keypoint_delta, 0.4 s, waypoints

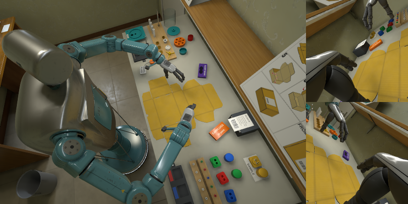R 86 841 333, 15 94 29, 43 -33 84, 96, tips 15 -12 123, 21 106 124, 4 106 125. L 26 866 607, 27 95 -18, -79 33 51, 96, tips 15 12 123, 21 -106 124, 4 -106 125. Base. Camera 993, -11 88 45, 99 13 0

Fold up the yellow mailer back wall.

R524545502498500498499502499t500500500i500500500m500500500 L518548514501500500501500500 B500500500
